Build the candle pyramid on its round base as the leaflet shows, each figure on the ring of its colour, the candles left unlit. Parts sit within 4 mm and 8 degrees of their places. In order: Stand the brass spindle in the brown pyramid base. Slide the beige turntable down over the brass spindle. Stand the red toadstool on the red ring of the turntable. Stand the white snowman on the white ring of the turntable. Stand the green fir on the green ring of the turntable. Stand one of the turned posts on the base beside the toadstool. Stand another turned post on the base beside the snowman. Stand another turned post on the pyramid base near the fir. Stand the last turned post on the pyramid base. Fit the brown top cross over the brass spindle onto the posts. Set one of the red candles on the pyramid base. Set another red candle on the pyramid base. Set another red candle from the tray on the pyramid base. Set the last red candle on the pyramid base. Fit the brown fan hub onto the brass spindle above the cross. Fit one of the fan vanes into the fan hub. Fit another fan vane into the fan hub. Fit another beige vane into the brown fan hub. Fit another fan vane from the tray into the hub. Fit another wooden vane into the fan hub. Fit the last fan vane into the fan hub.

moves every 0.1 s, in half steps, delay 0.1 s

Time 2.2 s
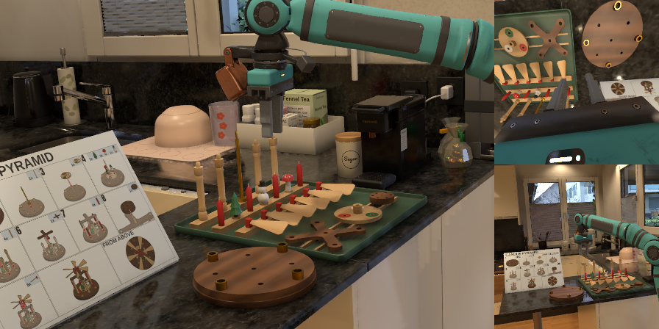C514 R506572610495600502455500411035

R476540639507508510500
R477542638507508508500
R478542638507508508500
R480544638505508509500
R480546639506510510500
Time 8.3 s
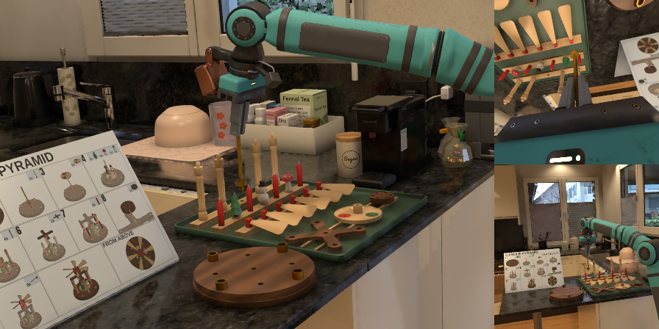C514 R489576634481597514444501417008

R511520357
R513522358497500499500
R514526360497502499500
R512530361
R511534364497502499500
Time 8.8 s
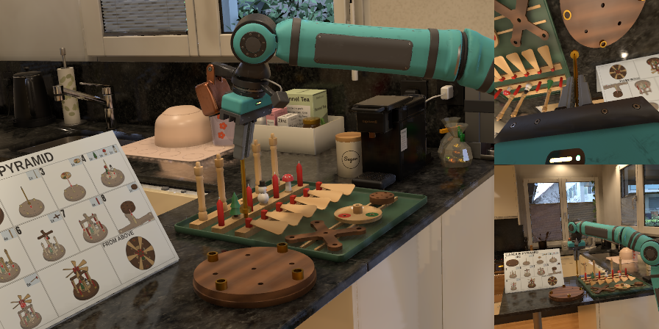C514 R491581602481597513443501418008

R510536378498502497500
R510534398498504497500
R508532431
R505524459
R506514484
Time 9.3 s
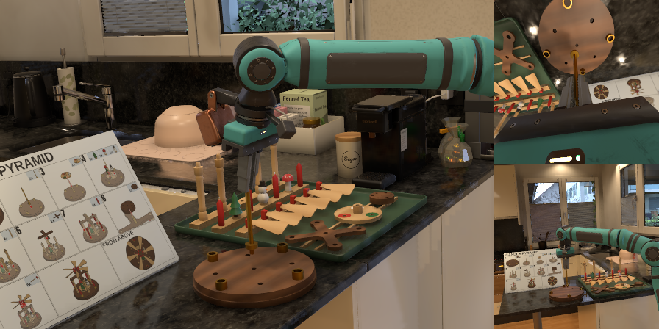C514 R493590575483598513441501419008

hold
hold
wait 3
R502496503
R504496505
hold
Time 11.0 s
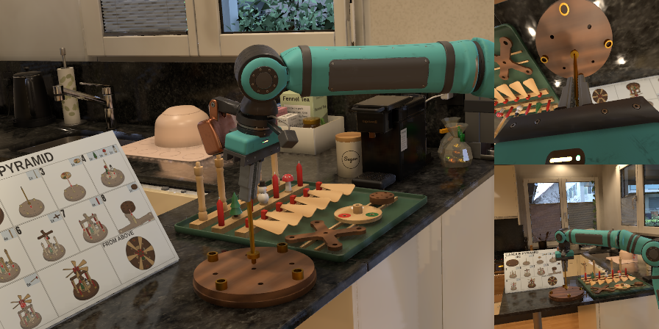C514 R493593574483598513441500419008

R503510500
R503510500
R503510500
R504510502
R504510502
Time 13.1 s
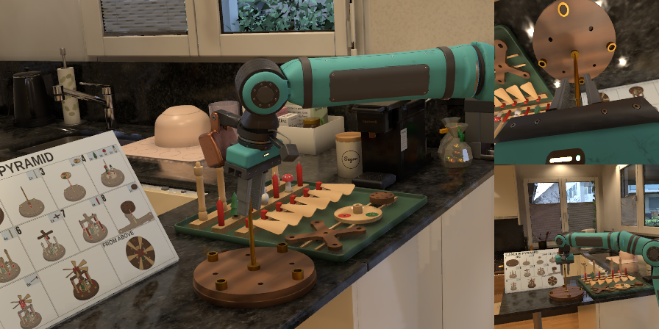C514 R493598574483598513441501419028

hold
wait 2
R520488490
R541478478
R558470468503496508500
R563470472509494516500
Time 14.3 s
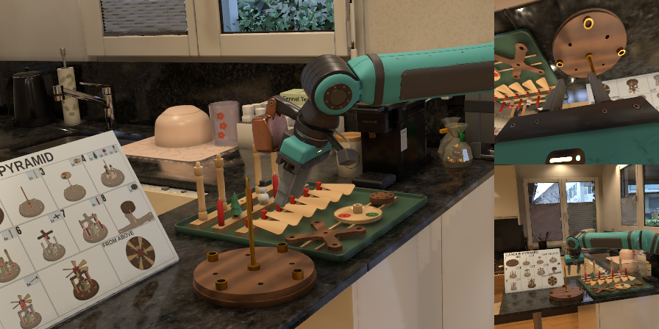C514 R513595577462589525445500416045

R579530613519506528500
R578532614518508527500
R578534614516510523500
R577536614516510523500
R577536617517510520500
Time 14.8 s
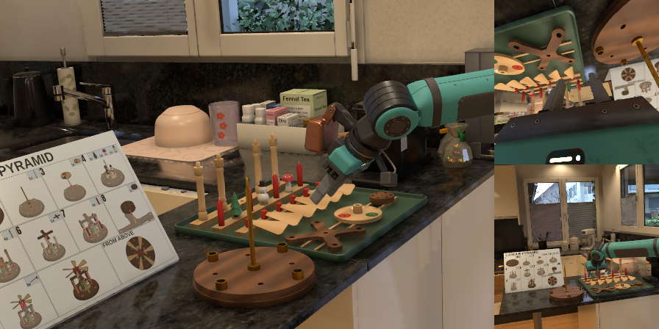C514 R530603602446575539441499419045

R579536616517510520500
R577536615516512518500
R579538614516512518500
R577538610517512517500
R570536598516510516500
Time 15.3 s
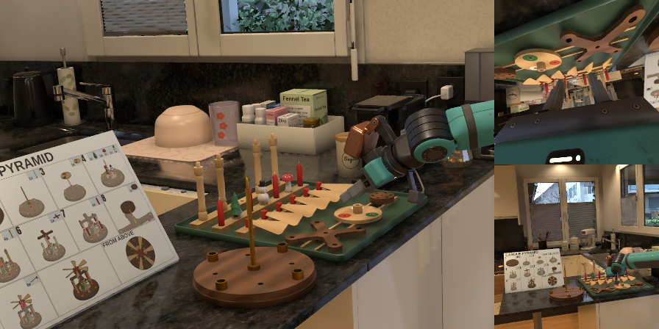C514 R547612628439560552435500424045

R559530584513508515500
R540524560509504510500
R523516541505504506500
R509508522
hold
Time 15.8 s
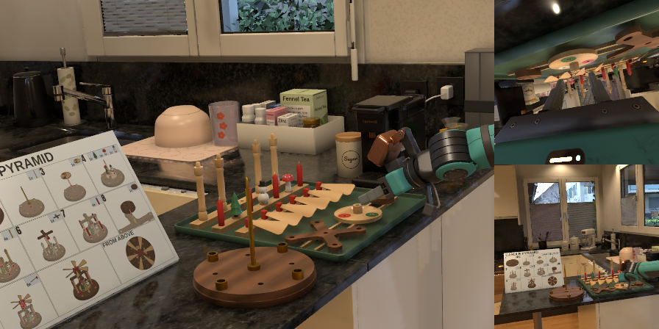C514 R557618643437551558432499427045

hold
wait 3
R500500500
R499500499
hold
hold
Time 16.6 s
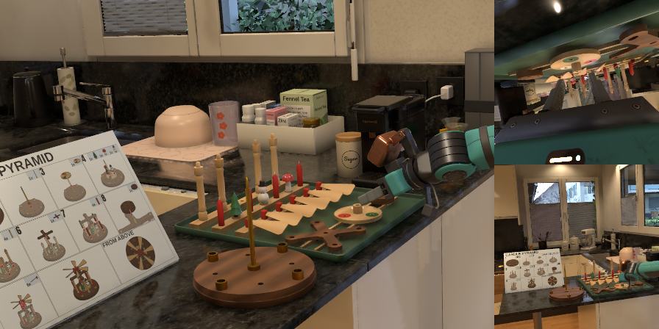C514 R557619644437550559431500427045

hold
R496504504
R490512510503500500500
R481522518
R477526522
R478524521
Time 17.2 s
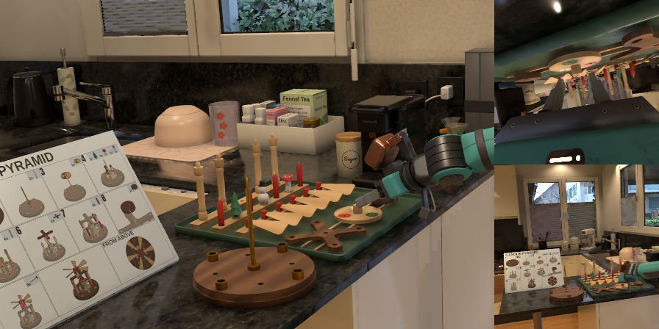C514 R555621646437550560431500427045

R484518515
R491510508
hold
hold
hold
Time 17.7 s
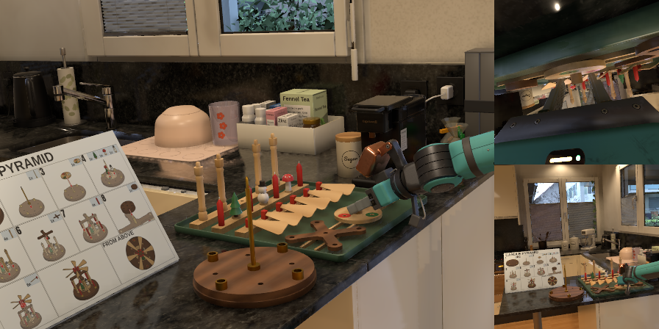C514 R552625649437550560431500427045

R501498499500500500460
R501498499500500500460
R501498499500500500460
R503496500500500500478
hold
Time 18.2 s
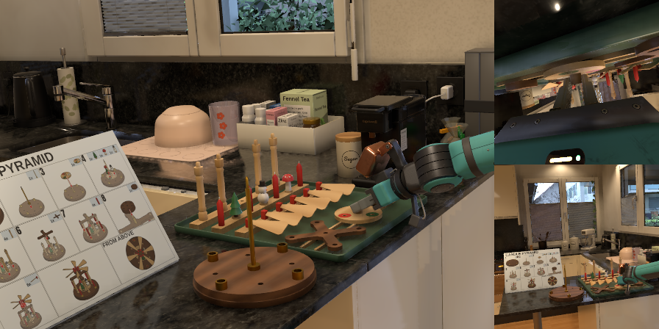C514 R552625649437550560431500427020

hold
R501498499
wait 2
R503474500
R503452500
R503438500
R503444500
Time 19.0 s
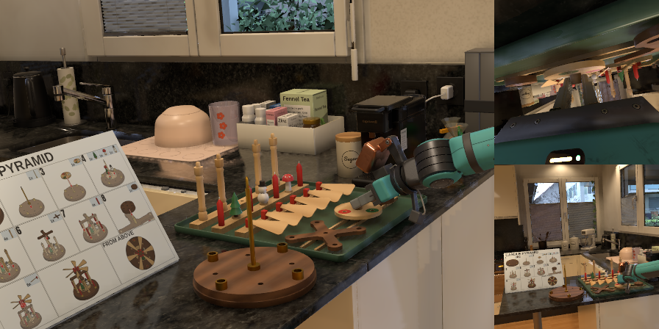C514 R552621649437550560431500427020

R503464500
hold
hold
R501498499
hold
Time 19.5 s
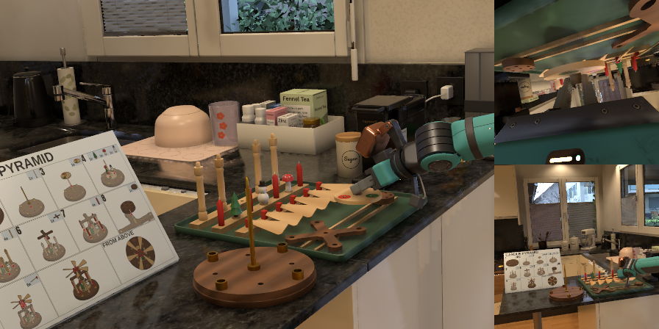C514 R552614649437550560431501427020

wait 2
R495486491
R486472480
R466454458499500501500
R448440436496500501500
R432430419494500500500
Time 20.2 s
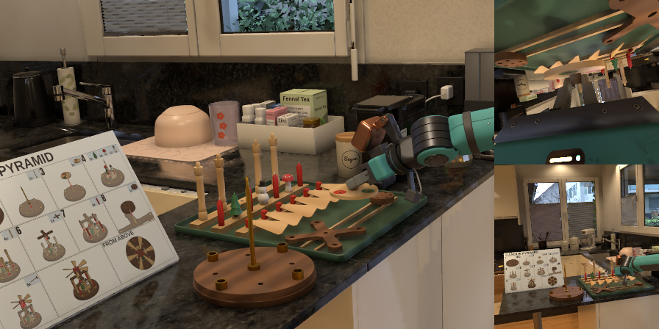C514 R548609644437550559431500427020

R425426409
R420426405494500500500
R419426403494502500500
R419426403494502500500
R420428402494500500500
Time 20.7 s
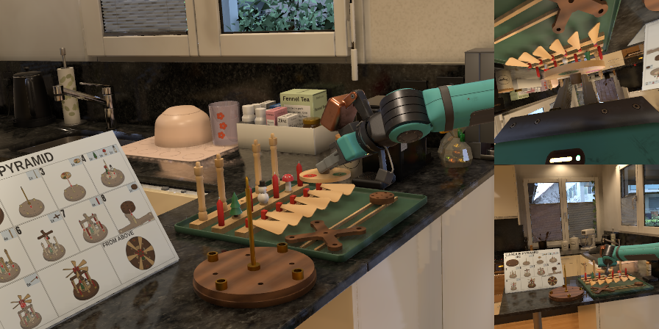C514 R530593624438553558430497428020

R422430400494500500500
R422432400494500500500
R419438397494498500500
R419444395493498501500
R419452392493498501500
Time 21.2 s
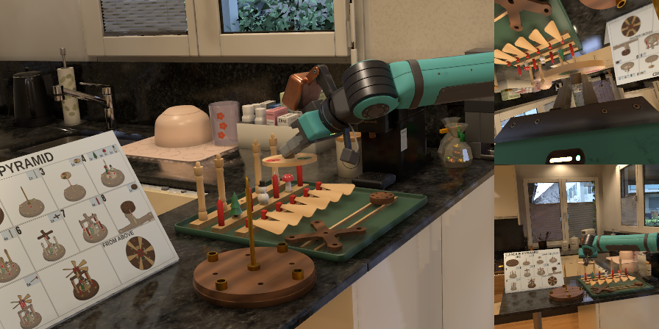C514 R512578601439556556430495429020

R421460393493498501500
R428478400494498500500
R439494411494498500500
R460508439
R478514463497498500500
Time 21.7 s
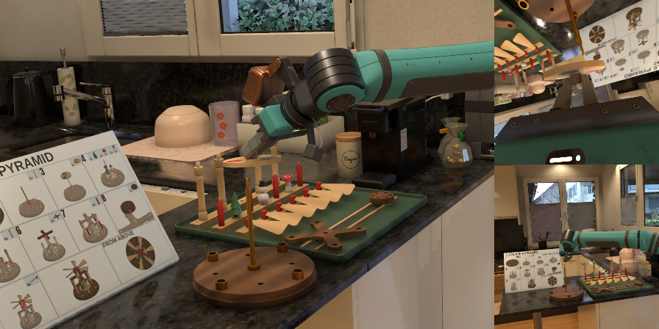C514 R495572578439559552431492428020

hold
R500504497
hold
hold
hold
hold
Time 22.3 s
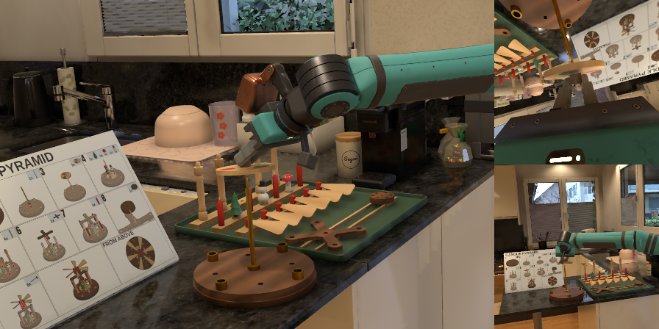C514 R493574575438559552431491428020

R504496502
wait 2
R504498502
hold
R504502502
R504506502
R504510502
R504510502
R504510502
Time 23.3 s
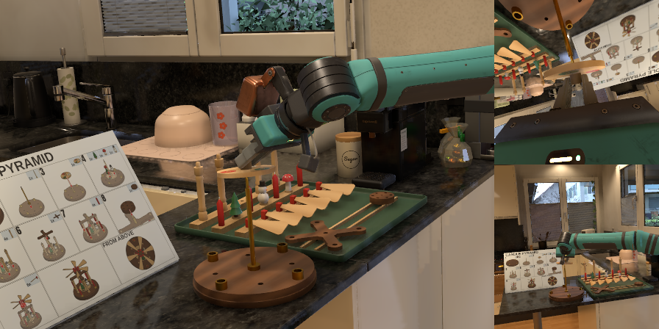C514 R493576575438559552431491428020

R503510500
R503510503
R503508506
R503508509
R501508507
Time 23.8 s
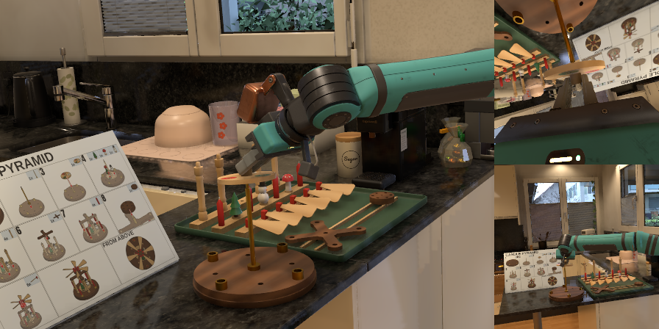C514 R493579575438559552431491428020

R501508507
R501510504
R503510503
R503510500
R503510500
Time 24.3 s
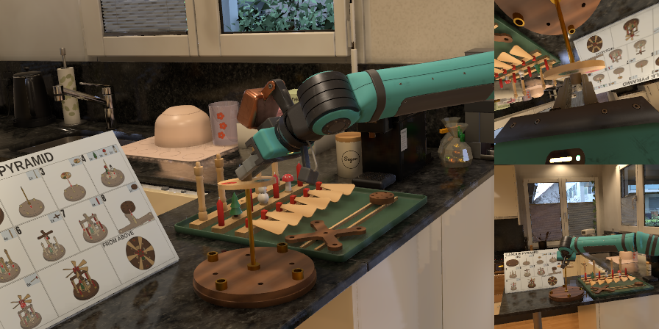C514 R493582576438559551431491428020

R504510502
R504510502
R504508499504500502500
R504504496510500502500
R503504494516500502500
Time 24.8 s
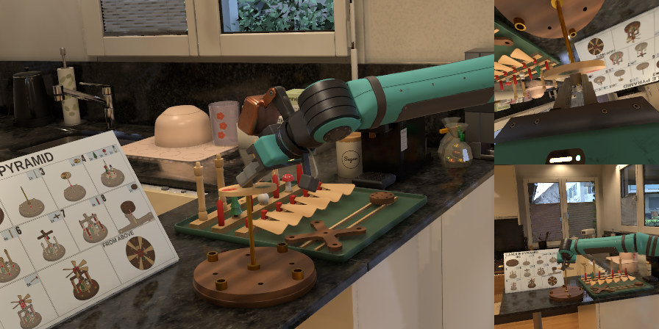C514 R493584576438559552431491428020

R503506494518500502500
R503508494516500502500
R503498503496500498500
hold
hold
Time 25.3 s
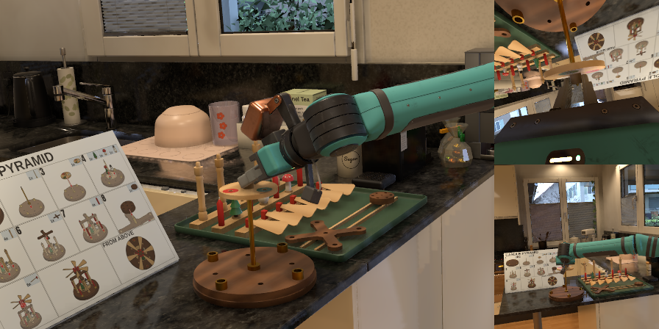C514 R493584574437552557432497427020

hold
hold
hold
R503484500
R504470499
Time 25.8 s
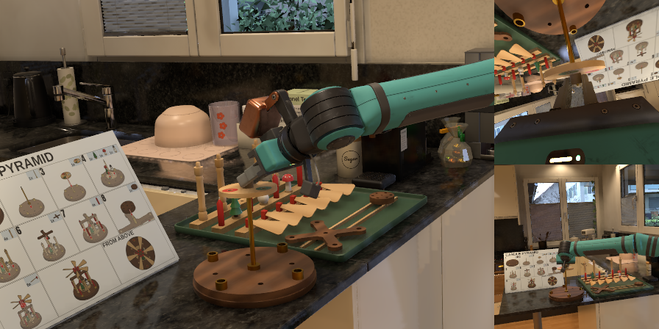C514 R493584575437555555431495427020

R507456499
R506452500
R504456502
R501464501
R503478500
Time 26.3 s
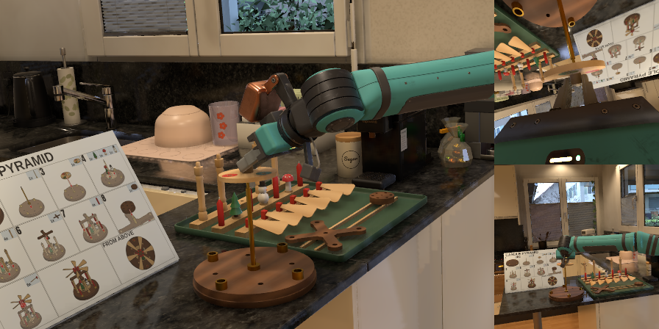C514 R494577575438555555431495427020

R503488500
hold
hold
hold
R503498500496500501500
R499498499487500498500
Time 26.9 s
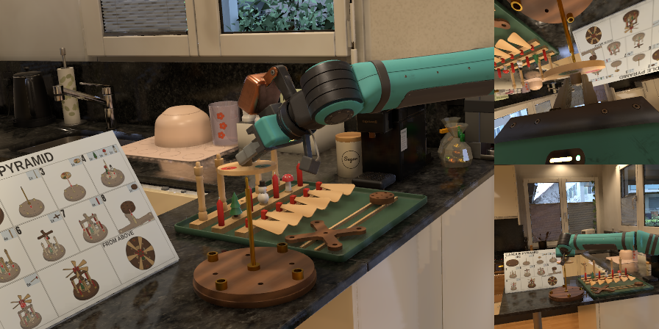C514 R493574575437555555431495427020

R499498499486500497500
R499502499
R503508500
R503512500
R504510502
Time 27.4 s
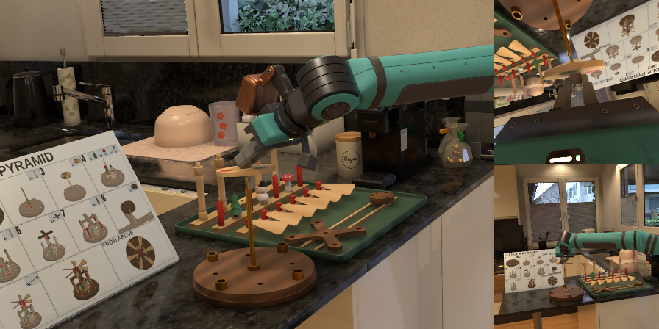C514 R493575575438560551431491428020

R503510500
R504510502
R503510503
R501508507
R503508509
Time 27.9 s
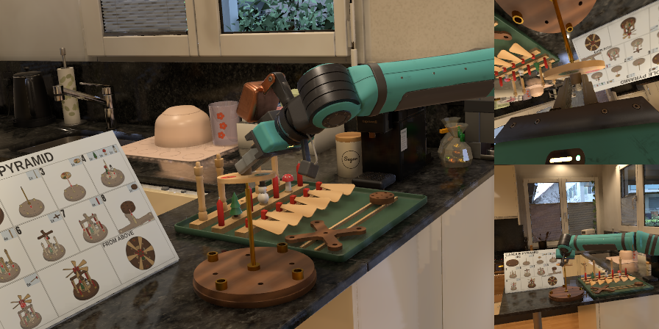C514 R493578575438559551431491428020

R503510509
R503510506
R503510503
R501510501
R503510500
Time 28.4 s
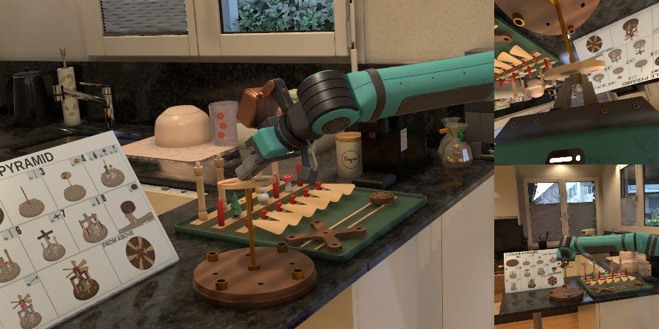C514 R493581576438559551431491428020

R504510502
R504510502
R504510502
R503506500504500502500
R504504496511500503500
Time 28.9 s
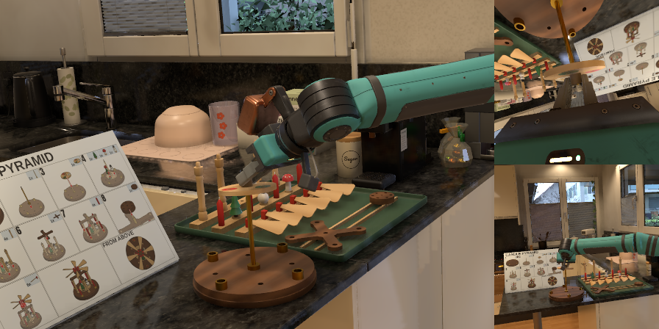C514 R493584576438559551431491428020

R504502493517500503500
R503502492518500502500
R503502492516500502500
R503504494511500503500
hold
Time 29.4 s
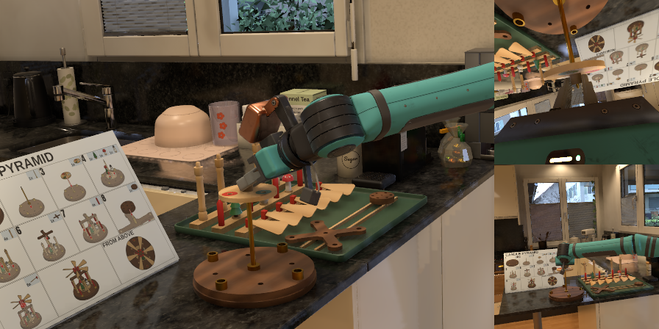C514 R493586574437552558431499427020

R503502500504500502500
hold
hold
hold
R504498502
R506508500
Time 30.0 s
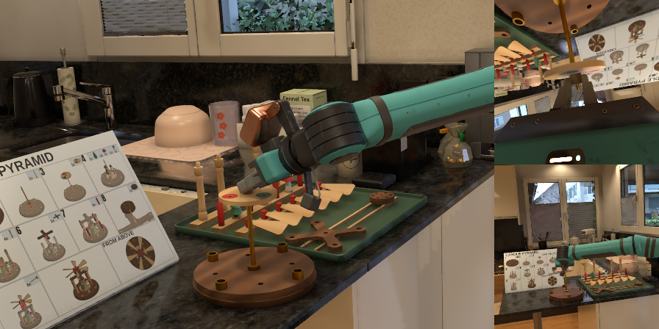C514 R493586574437550560431500427020

R504522499
R504542499
R503558500499500499500
R503568500
R503570500
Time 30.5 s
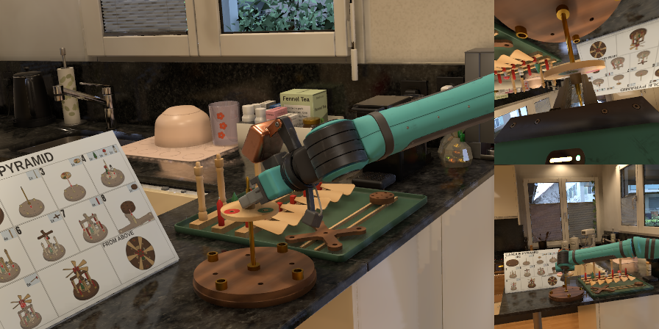C514 R493595574437550559431500427020

R503570500
R504570502
R503570503
R503566503
R503554500
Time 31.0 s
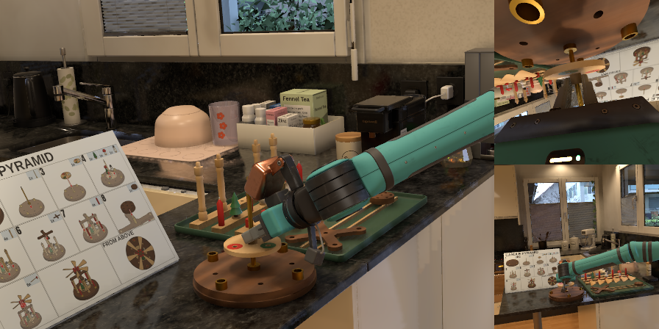C514 R493612574437550559431500427019

R503536500
R503520500
hold
hold
hold
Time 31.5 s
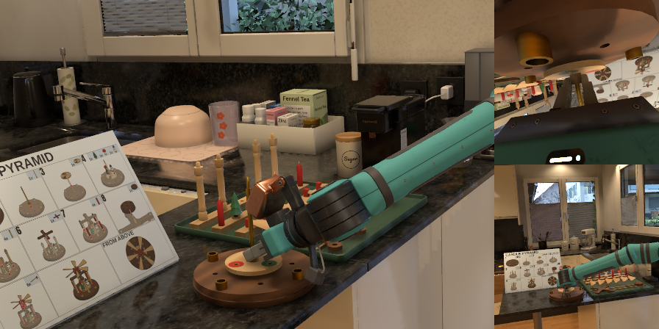C514 R493619574437550559431500427019

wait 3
R504496499
hold
hold
R503496500
R503496500500500500515
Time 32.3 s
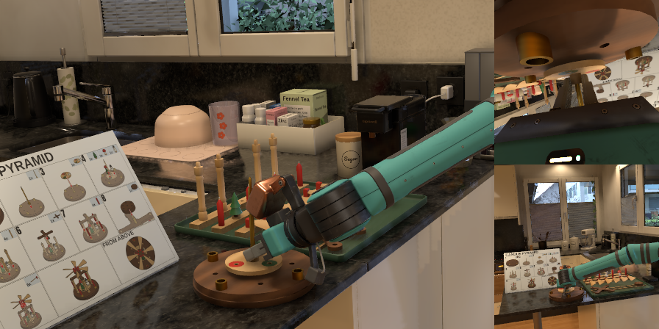C514 R493619574437550559431500427019

hold
hold
hold
hold
hold
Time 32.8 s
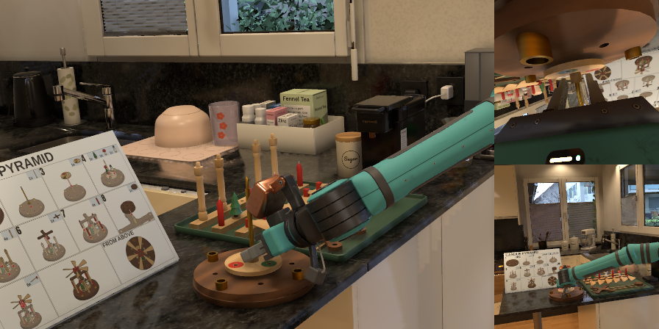C514 R493619573437550559431500427034

hold
hold
R517480486
R536460471
R555440462496496498500
R565432469493492493500
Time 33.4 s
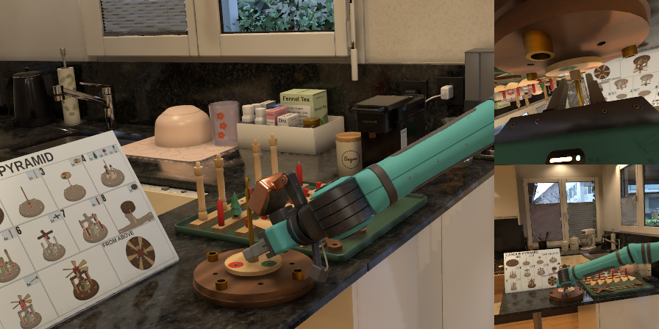C514 R496616571437550559431500427034

R562438499486480485500
R556448530484470479512
R546464561481462474500
R536474573482458473500
R526484579485458474500
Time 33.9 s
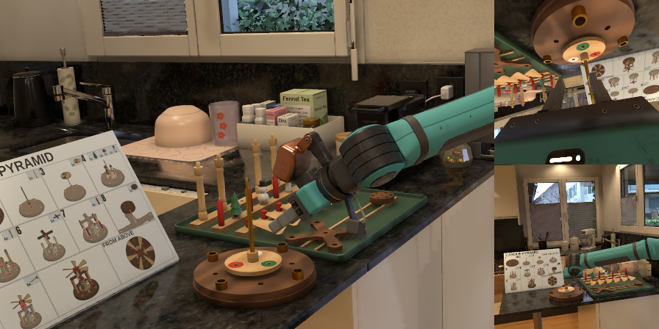C514 R508604572435563543445500417046

R521488580488458475500
R519490580490458476500
R518490581492458475500
R518492585496456474500
R520494592497452472500
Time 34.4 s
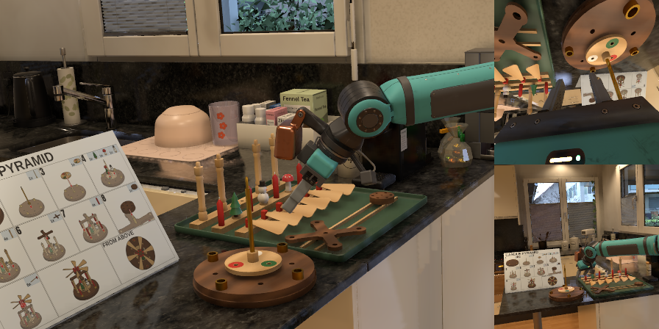C514 R513602589440578518472500404046

R519494602498446470500
R520496612500440468500
R521496624505434466500
R520496634509430465500
R519496640514426466500
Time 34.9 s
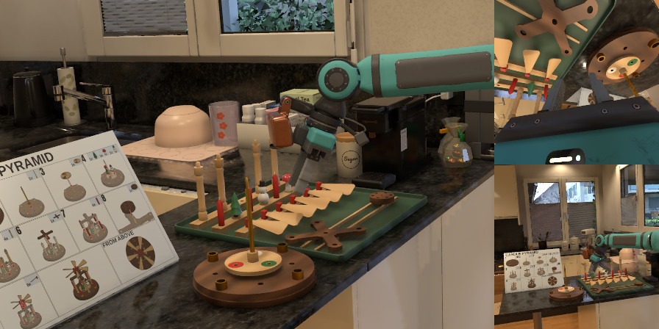C514 R517601612457590494512500401046

R519496644516422467500
R517496645522420470500
R515496646524418472500
R511496648526414477500
R507498647528412481500
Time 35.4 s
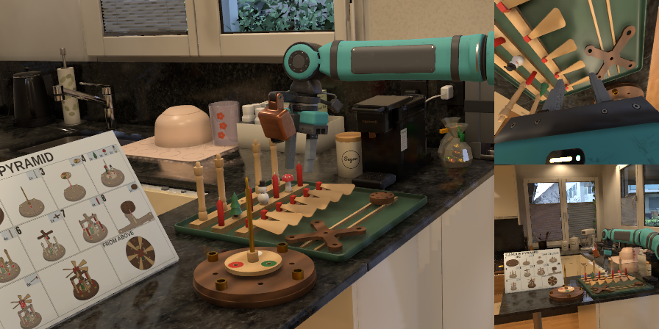C514 R521600648489599489571501430046

R503500645529410486500
R498504640529408491500
R492510635528406496500
R486518628526408499500
R482530609522418501500
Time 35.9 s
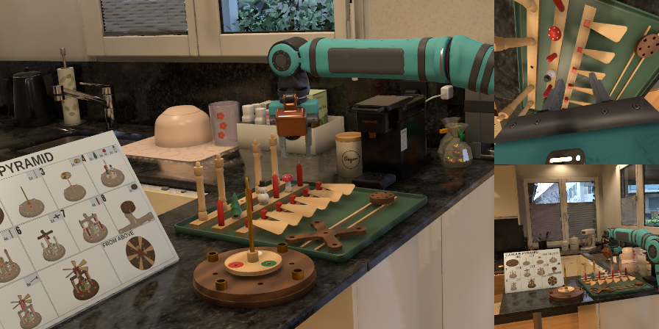C514 R521601680499600506600501494046

R482542585516434501500
R486544552510458500500
R491536527506478500500
R497518507
R500506500
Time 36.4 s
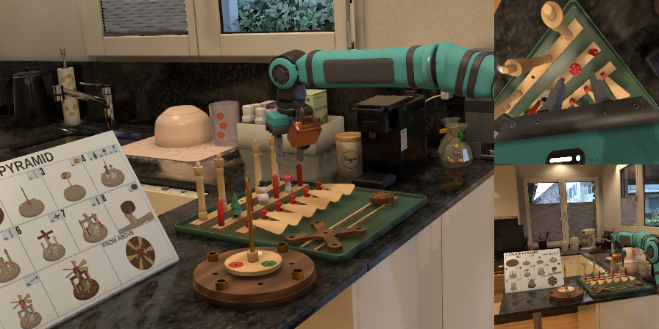C514 R518609699494599515592500540046

hold
hold
hold
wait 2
R500498496
hold
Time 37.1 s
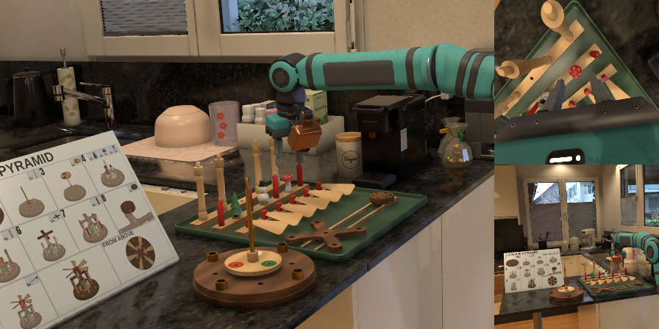C514 R517611699493599516592500540046

hold
hold
R500508500
R499520502
R498534504502498501500
R498542505
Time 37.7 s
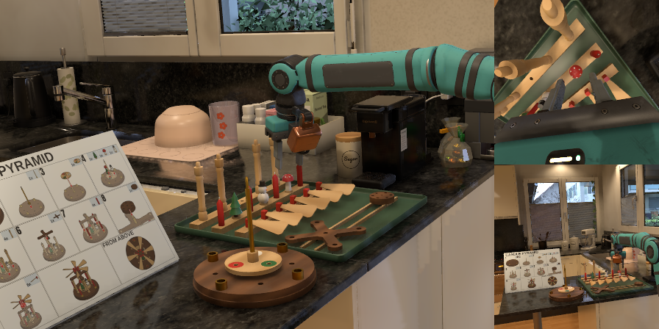C514 R517612699493599516592500540046

R498540505
R498534504
R499518502
hold
hold
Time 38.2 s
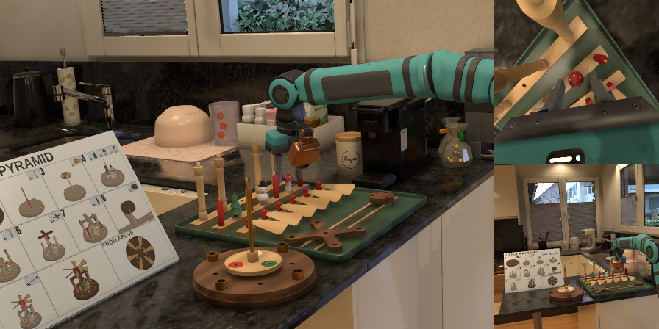C514 R516621700493598516591500541046

R501496498500500500478
hold
hold
hold
hold
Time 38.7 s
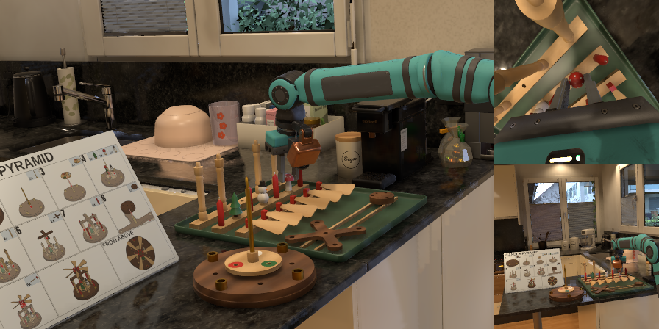C514 R516621700493598516591500541028

hold
R502472496
R504446495
R504432495
R503438497
R501462498
hold
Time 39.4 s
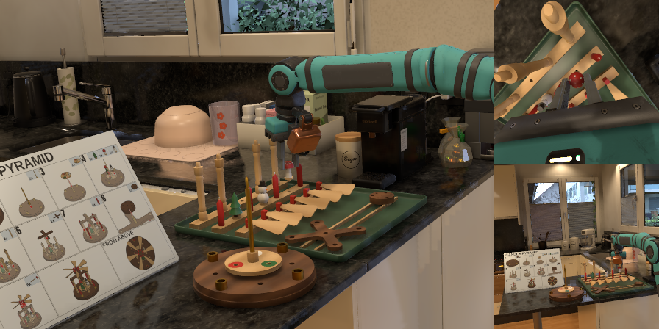C514 R517611700493598516591500541028

hold
hold
R505484485500506500500
R505474465500514500500
R500464430500532500500
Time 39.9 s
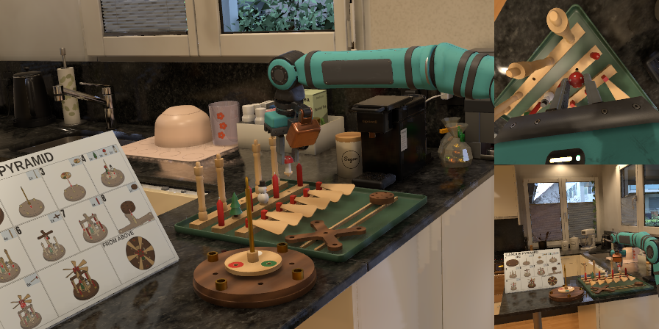C514 R517608699493598516592500539028

R490466399502548501500
R476470375502562501500
R463478363502568500500
R454484360502570500500
R449490360502570500500
